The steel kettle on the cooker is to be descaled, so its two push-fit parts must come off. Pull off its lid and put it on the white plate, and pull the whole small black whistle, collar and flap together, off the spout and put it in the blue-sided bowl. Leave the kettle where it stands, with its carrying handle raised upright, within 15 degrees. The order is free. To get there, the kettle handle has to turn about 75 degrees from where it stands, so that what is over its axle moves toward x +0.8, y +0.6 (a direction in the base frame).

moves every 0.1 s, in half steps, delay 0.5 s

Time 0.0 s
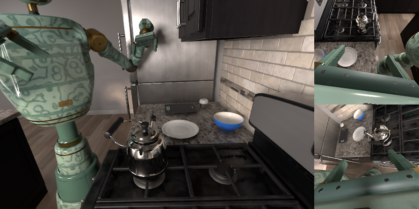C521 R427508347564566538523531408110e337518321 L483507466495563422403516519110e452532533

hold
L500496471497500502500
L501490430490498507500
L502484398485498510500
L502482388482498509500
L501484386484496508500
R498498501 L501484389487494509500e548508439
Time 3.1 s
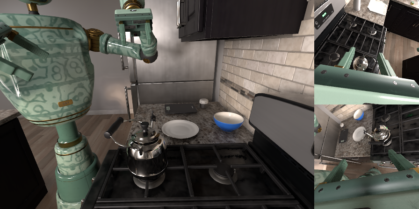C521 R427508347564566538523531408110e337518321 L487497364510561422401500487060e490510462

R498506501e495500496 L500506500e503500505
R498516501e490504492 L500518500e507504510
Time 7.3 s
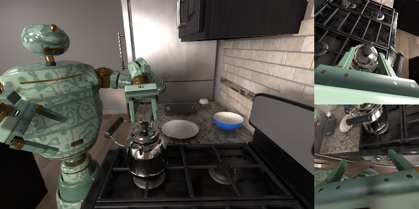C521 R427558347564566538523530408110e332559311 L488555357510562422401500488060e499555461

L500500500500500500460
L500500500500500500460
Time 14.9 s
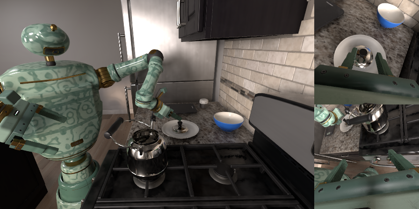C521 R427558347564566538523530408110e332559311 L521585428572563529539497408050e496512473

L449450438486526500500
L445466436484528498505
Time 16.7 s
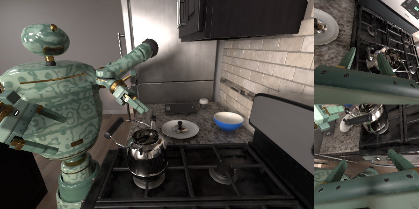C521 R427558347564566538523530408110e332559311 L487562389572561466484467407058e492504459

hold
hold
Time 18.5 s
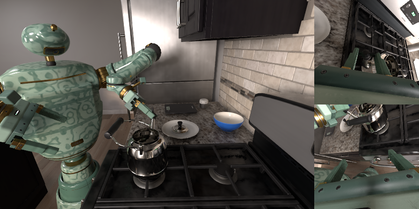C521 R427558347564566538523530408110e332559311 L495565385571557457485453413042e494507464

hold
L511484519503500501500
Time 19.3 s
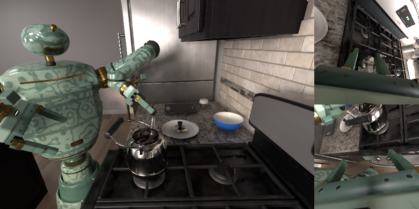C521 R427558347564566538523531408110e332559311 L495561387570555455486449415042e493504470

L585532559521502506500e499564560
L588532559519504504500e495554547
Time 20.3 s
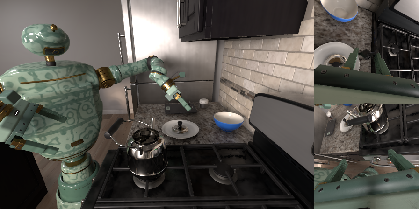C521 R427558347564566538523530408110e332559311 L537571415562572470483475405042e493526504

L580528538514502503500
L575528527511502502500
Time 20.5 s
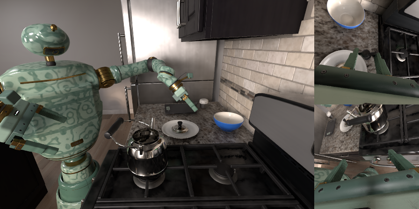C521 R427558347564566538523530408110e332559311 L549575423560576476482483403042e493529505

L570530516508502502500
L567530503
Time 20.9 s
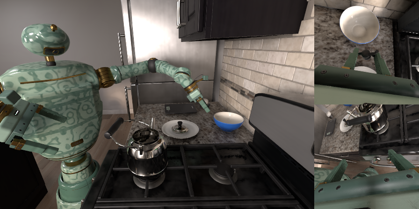C521 R427558347564566538523530408110e332559311 L565581432557580483480493402042e494529502

hold
hold
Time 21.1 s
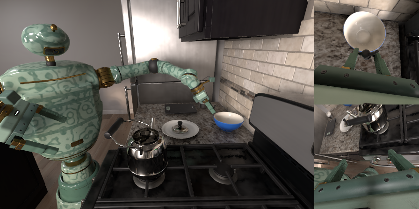C521 R427558347564566538523530408110e332559311 L575585436556582486480498402042e497530495

hold
hold
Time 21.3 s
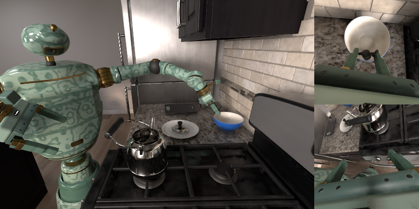C521 R427558347564566538523530408110e332559311 L580588436555582487479499402042e498530492

hold
L499498498
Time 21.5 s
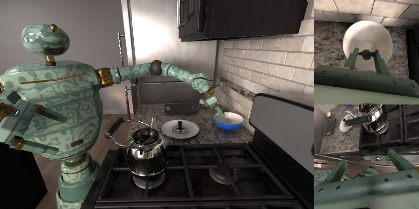C521 R427558347564567538523530408110e332559311 L585591436556582488480500402042e499532488

L499498498
hold
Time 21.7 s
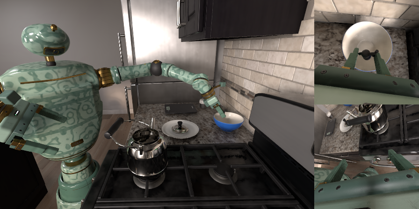C521 R427558347564566538523530408110e332559311 L585591436556582488479500402042e499532488

hold
hold
L504512499
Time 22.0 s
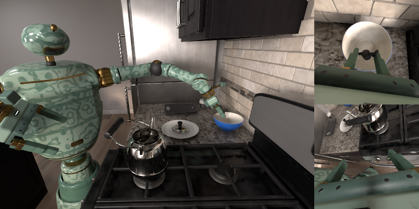C521 R427558347564566538523530408110e332559311 L585591435556582488479500402042e499532487

L511524498
L514530496
L514528496
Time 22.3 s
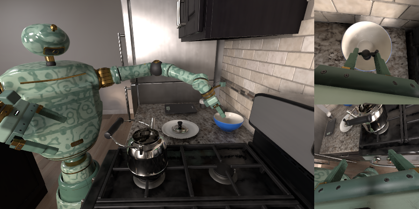C521 R427558347564566538523530408110e332559311 L585591435556582488479500402042e499532487

L512530497
L512530497
L514530496
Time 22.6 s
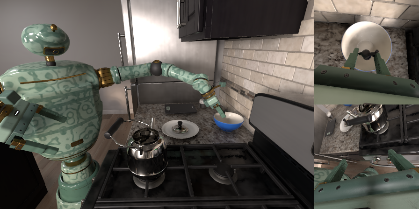C521 R427558347564566538523530408110e332559311 L585592435556582488479500402042e499532487

L515528497
L513530498
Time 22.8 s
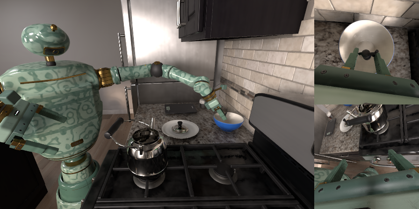C521 R427558347564566538523530408110e332559311 L587595434556582488480500402042e500534484

L511528498500502500510
L506516498500502500509
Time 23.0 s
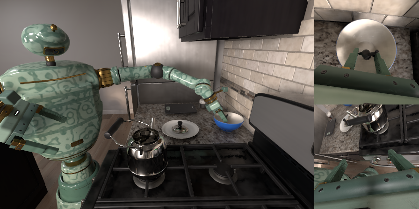C521 R427558347564566538523530408110e332559311 L588598434556582488480500402042e500536482

L502504499
L500502500
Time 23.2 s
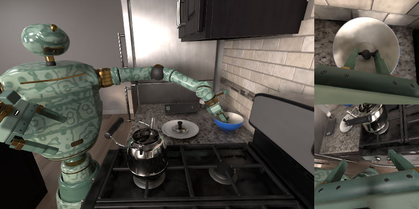C521 R427558347564566538523530408110e332559311 L590602434556582488480499402042e501538480

hold
hold
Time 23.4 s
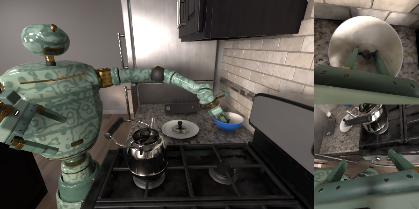C521 R427558347564566538523530408110e332559311 L592606433556582488480499402042e501541476

R511498505512510504495 L489478502
R520498508523520506490 L477454506
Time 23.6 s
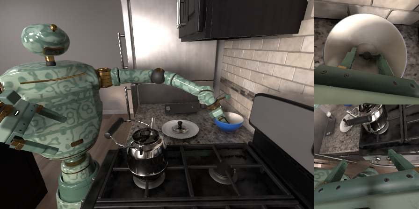C521 R427558347564566538523530408110e332559311 L592607433556582487479499402051e501542475

R522496512529524507500 L463438510
R521496513529524507495 L450438512500498500500
R522496512529524507500 L435440514
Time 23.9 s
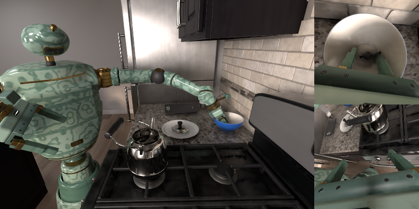C521 R427558347564566538523530408110e332559311 L592607433556582487479499402051e501542475

R523498509529524507495 L423444515
R523498509529524507500 L411446518
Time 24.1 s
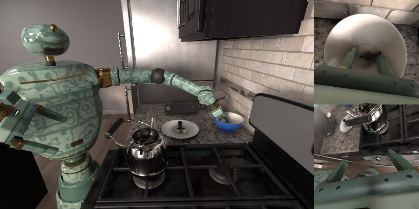C521 R428558347565566538521533408105e332559311 L592606433556582487479499402051e501541476

R524496511527524508495 L402448519
R522496512527524508500 L400450519
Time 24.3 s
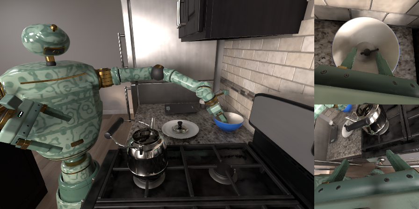C521 R431557349567563540509546412095e335562312 L587598434556582487479500402051e500534486

R523498509529524507495 L407454519
R523498509529524507500 L440470511499500503500
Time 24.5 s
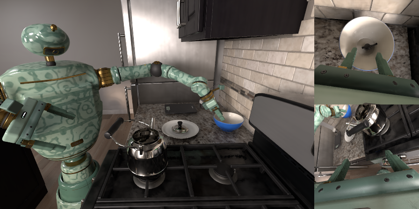C521 R433557350569560540501555416090e337564312 L580592436557582488479500402051e497531494

R523496509529524507495 L476488504
R524498511529524507500 L496500501
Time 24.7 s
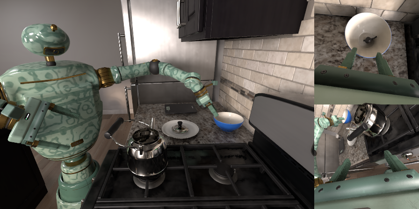C521 R436557350571558540492563423085e340566313 L571586438557581488479500402051e494531503

R524498508527524508495
R523496509527524508500
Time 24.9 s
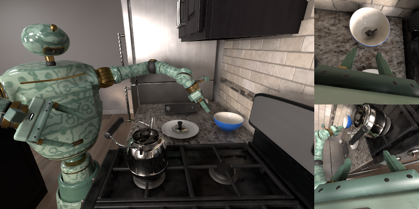C521 R438557351572557540486569429085e341567313 L563582440557581488479500402051e492532507

R523496509529524507495
R523498509529526507500
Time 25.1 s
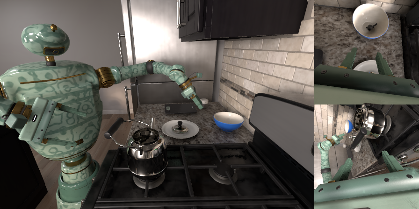C521 R440557352574554540478575438080e343569314 L556578441557581488479500402051e490533511

R523498509529524507495
R521498510527524508500
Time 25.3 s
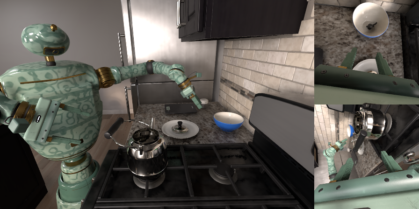C521 R444557353577551538470582451070e346571316 L556578441556582488479500402051e490533512

R522498507527524508495
R523498509529524507500
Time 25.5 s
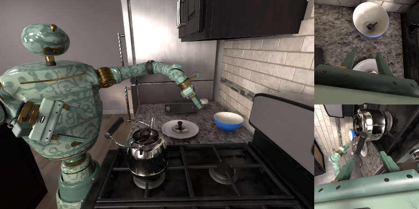C521 R446556354579550537463585463065e349573317 L555578441556582488479500402051e490533512

R522498507527522508500
R513498506518514505500
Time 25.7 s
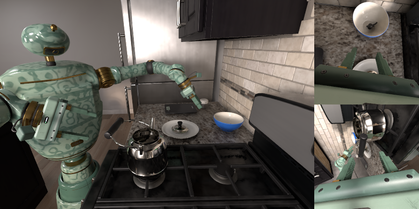C521 R449556355581548534458588476060e351575319 L556578441556582488479500402051e490533512

hold
hold
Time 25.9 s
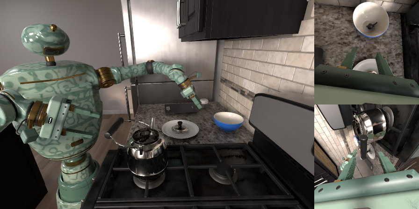C521 R451556356582547532454588489055e354576320 L556578441556582488479500402051e490533512

hold
hold
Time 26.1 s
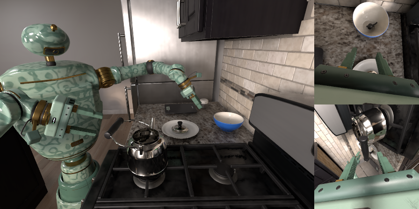C521 R453556356584546530452588499055e355577321 L556578441556582488479500402051e490533512

hold
L499498503
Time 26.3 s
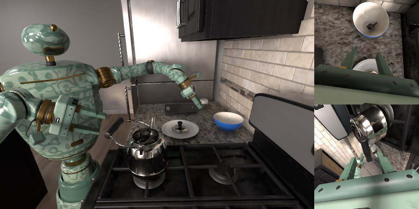C521 R455556357584545529451587508055e357578322 L556578441556582488479500402051e490533512

hold
hold
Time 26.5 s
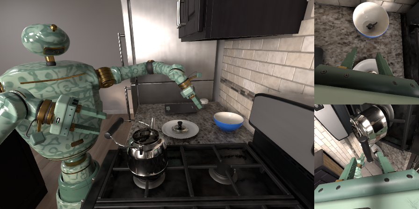C521 R455556357585545529451587509055e357578322 L555578441556582488479500402051e490533512

hold
R513508506
R528518510
R538522513
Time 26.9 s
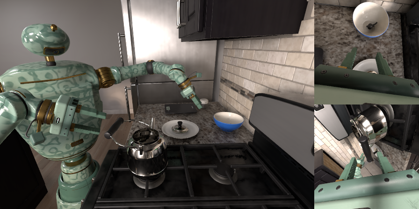C521 R455556357585545529451587509055e357578322 L556578441556582488479500402051e490533512

R538522513
R536520514
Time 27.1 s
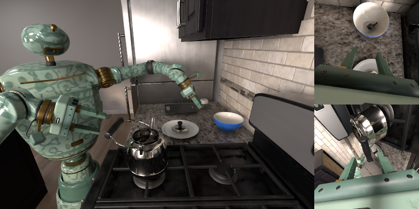C521 R455556357585545529451587509055e357578322 L556578442556582488479500402051e489533512

R532518512
R522512507500502500500
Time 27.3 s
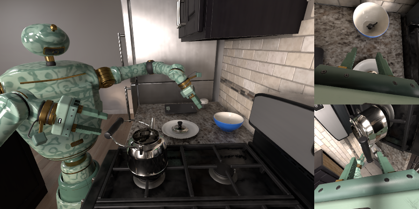C521 R458557358584545529451587509055e359579323 L555578442556582488479500402051e489533512

hold
hold
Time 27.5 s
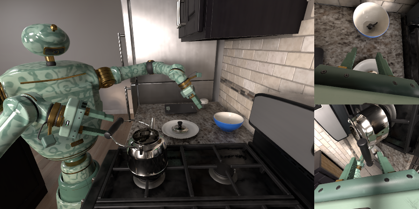C521 R462560359584545529451587509055e362580325 L556578442556582488479500402051e489533512

R497498499500500500475
hold
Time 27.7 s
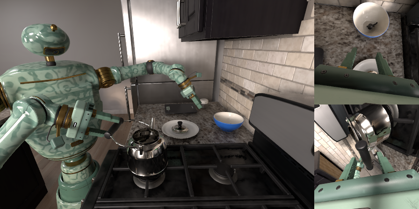C521 R465561360584545529451587509055e363581326 L556578442556582488479500402051e489533512

hold
R498500501
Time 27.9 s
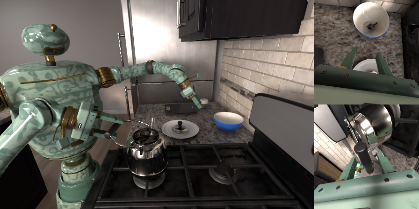C521 R467563360585545528451587509055e365581327 L556578442556582488479500402051e489533512

R500496500
R507478500501500504500
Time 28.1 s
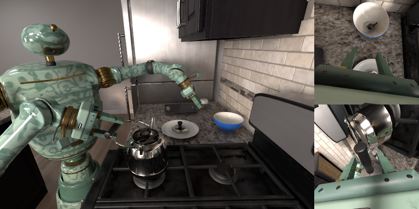C521 R467562360585545528451587509055e365581327 L556578442556582488479500402051e489533512

R516460499501500512500
R525452498502500513500
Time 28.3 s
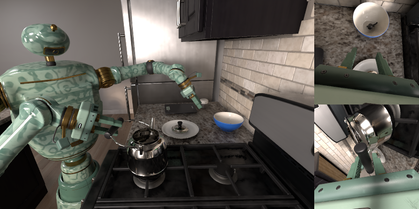C521 R467562360585545528451587509030e365581327 L556578442556582488479500402051e489533512

R531452496503500515500
R534456494503500515500
R539460493502500513500
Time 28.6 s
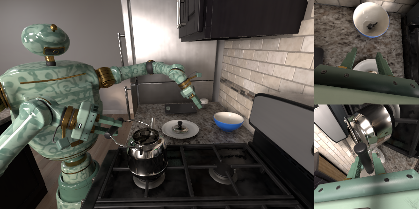C521 R467562360585545528451587509030e365581327 L556578442556582488479500402051e489533512

R543466493502500513500
R546472493502500513500
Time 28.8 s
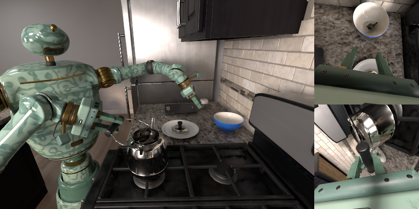C521 R468559360583548528447585509030e369577326 L555578442556582488479500402051e489533512

R548478492502500513500
R552482492502500513500
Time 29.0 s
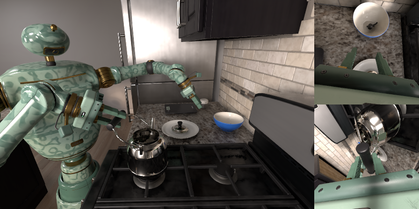C521 R472553359579553529442581511030e376567325 L556578442556582488479500402051e489533512

R554488491502502513500
R550494493501502512500
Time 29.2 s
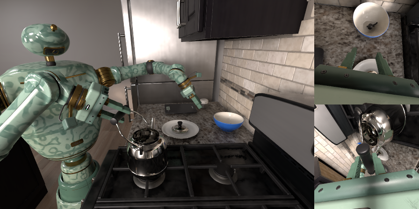C521 R476549359576557530438577511030e381560326 L556578442556582488479500402051e489533512

R533496495500502507500
hold
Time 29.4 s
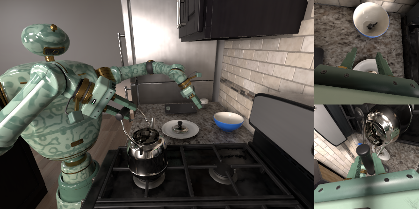C521 R480547358574560531435575511030e383558327 L556578442556582488479500402051e489533512

hold
hold
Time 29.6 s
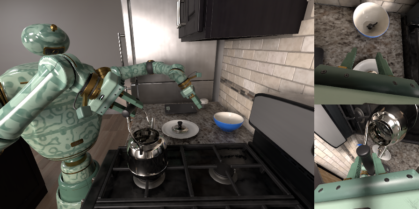C521 R487544357570564532430570512030e391549331 L556578442556582488479500402051e489533512

R497500499500500500500
R498500501500500500525
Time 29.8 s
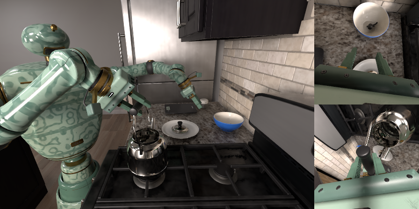C521 R491544356568566532428568513030e393546333 L556578442556582488479500402051e489533512

hold
hold
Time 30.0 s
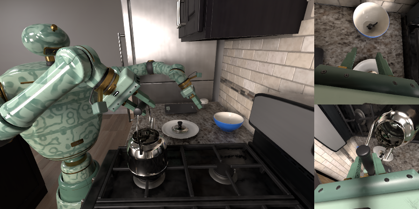C521 R493544356567567531427567513030e394545334 L556578442556582488479500402051e489533512

hold
R496496498
